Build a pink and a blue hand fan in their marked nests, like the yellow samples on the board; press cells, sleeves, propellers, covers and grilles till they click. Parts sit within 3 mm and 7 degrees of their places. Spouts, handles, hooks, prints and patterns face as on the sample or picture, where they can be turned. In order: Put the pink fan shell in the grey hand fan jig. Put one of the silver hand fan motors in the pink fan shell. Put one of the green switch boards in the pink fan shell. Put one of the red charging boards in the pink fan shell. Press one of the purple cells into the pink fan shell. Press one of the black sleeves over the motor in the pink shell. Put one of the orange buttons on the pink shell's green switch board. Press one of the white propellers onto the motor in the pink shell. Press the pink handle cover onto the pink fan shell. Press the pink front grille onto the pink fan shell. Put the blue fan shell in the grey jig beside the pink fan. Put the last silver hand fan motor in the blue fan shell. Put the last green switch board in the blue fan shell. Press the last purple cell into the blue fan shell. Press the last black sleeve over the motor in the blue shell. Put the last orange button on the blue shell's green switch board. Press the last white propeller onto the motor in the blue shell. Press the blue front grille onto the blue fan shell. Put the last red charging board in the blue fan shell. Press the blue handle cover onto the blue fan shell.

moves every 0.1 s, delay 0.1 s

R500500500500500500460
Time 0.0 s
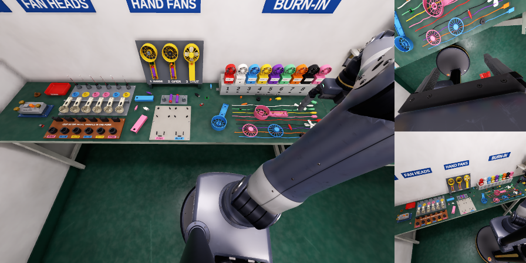C560 R611610334500600500599500488110e556526275

R500500504500498500460
R500500511500496500460
R501500522500491500460
R502500532500485500460
R503500543500480500466
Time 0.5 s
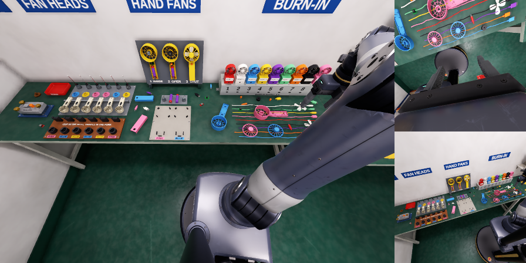C560 R612610344500600500600500502072e560528282

R504500551500476500500
R504500554501474500500
R503500551501475500500
R502503544500478500500
R502509537500481500500
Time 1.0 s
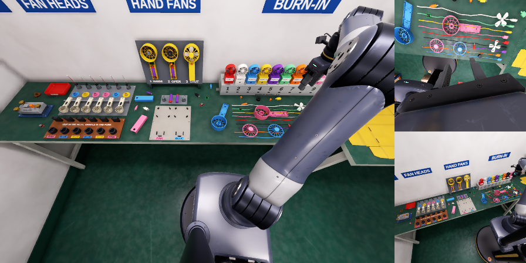C560 R614611371500600500589500546047e568539301

R502520529501481500500
R502533523501479500500
R501545518501476500500
R501553514501473500500
R500556509500472500500
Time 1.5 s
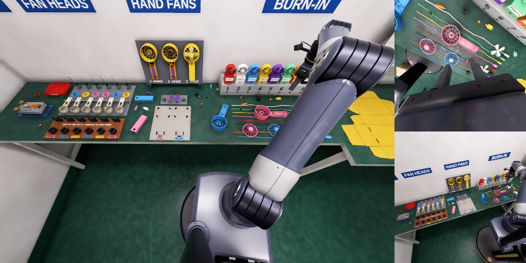C560 R615631384500600500561500579047e573550313

R500558506500472500500
R500558504501472500500
R500556502501473500500
R499550501501475500500
R499542500500480500500
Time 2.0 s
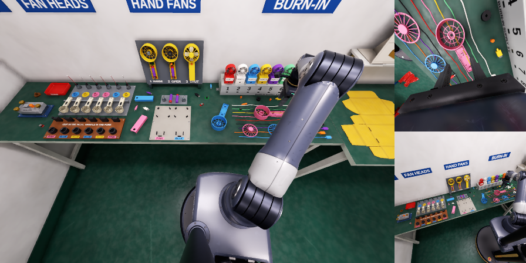C560 R615662386499600500515500599047e578562322

R500531499500486499500
R500520499501493499500
R500510499501497500500
R500503499
hold
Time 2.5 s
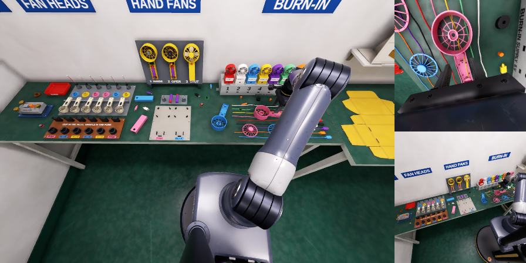C560 R615672386500600500500500600047e579567325

hold
hold
hold
hold
R499498498
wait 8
R500507500
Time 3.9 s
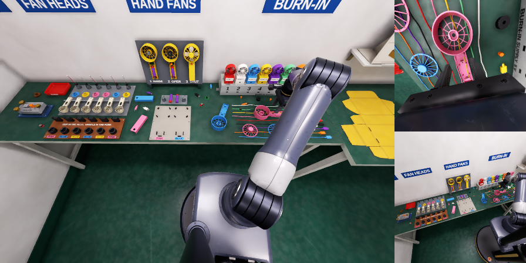C560 R614672386500600500501500600047e579567325

R500516500
R499523500500499499500
R499526499
R500522499500500500500
R500514499
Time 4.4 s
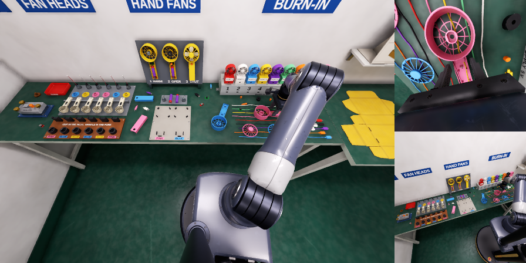C560 R614683386501600500500500600047e581574328

R500506499
hold
hold
R500499500500500500484
hold
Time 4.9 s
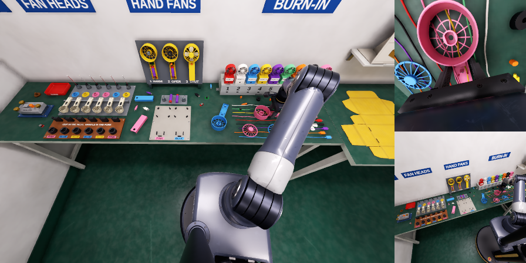C560 R614686386500600500500500600046e581575328

hold
hold
hold
hold
R500491499
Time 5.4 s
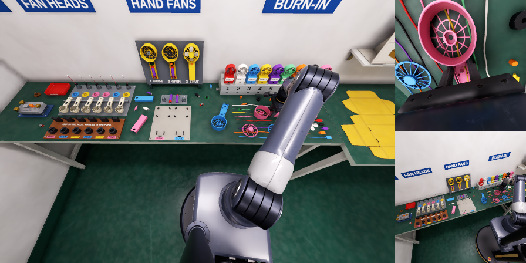C560 R614686386500600500500500600034e581575328

R499482499
R495472498500502500500
R490466498500505500500
R479467498500508500500
R468474497500511500500
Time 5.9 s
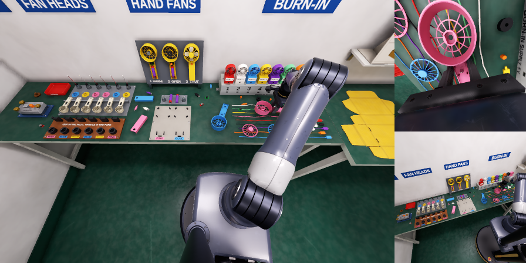C560 R610672386500600500507500600033e576565325

R455484496500513500500
R446493495500514500500
R440497494500515500500
R439498494500515500500
R439499494500515500500
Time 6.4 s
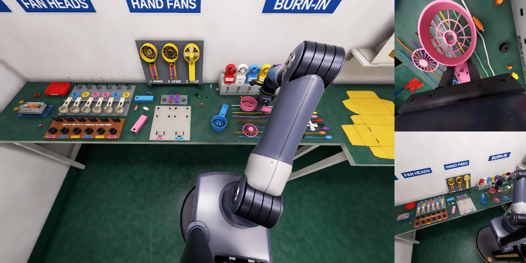C560 R581667384501600500533500594033e561554323

R440499494500516501500
R440499494500516501500
R441499495500515500500
R441500495500515500500
R441499494500515501500
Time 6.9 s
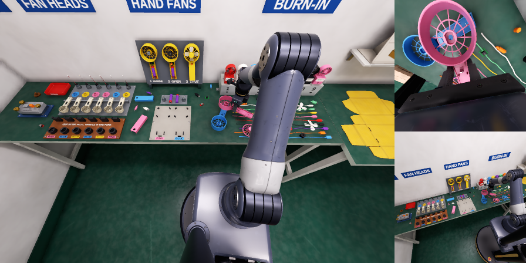C560 R548668381501600500559499581033e544549322

R440499494500515501500
R440499494500515501500
R440499494500516500500
R441499494500516500500
R441500495500515501500
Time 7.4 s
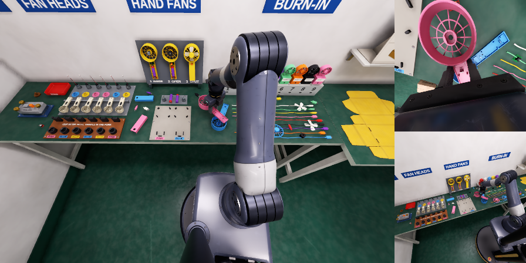C560 R515667379501600500580499560033e527549320

R440500495500515501500
R441499495501515501500
R440499494501516501500
R440499494500516500500
R441499495500515500500
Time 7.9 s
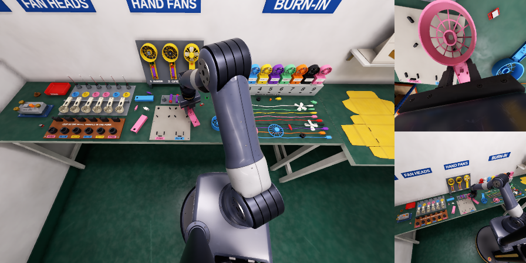C560 R481667376501600500594499535033e510554319

R442499495500515501500
R443500494500515501500
R445505495500515501500
R453511496500513501500
R466519497500511501500
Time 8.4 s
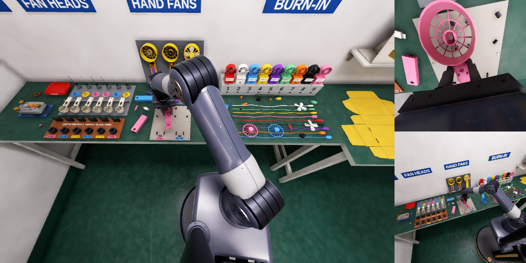C560 R451670374500600500600500508033e494564318

R481524497501508500500
R492523498501505500500
R498516499500503501500
R501508500
hold
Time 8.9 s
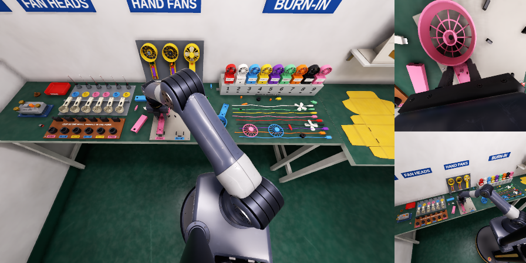C560 R445680373500600500600500498033e489572320

hold
R501499499
hold
hold
hold
R502499499
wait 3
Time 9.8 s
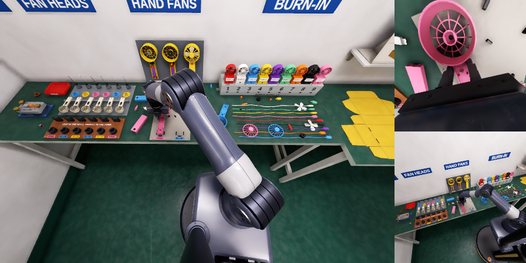C560 R446680373500600500600500499033e489572320

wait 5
R500500499
R500501498
R500503497
R500504498
R500504499
R501504499
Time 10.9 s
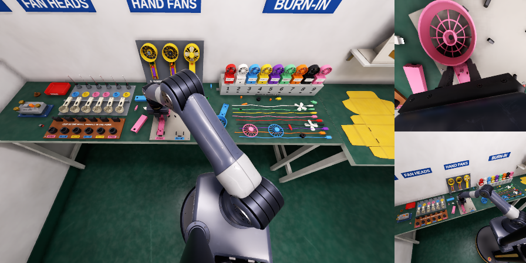C560 R446682373500600500600500499033e489573321

R501504499
R501504499
R501504499
hold
hold
R501499499
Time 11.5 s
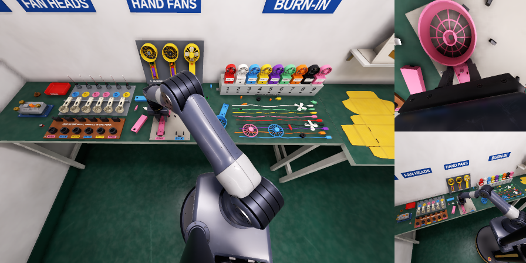C560 R446684373500600500600500499033e488574321

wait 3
R501499500500500500509
hold
hold
R500499499
R500498499
R501493499
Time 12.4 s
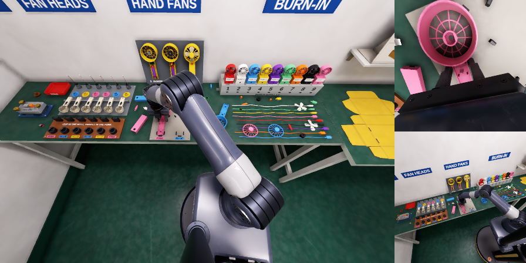C560 R445684373500600500600500499042e488574321

R501486499
R501476499
R500470499
R500468499
R501471499
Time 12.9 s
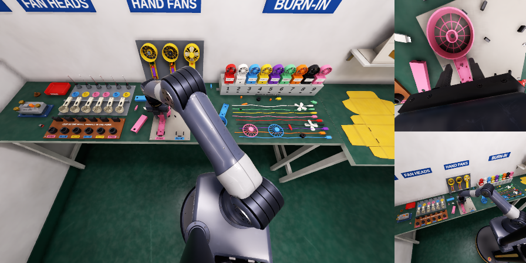C560 R445672373500600500600500499042e491567318

R501478499
R501485499
hold
hold
R501499499
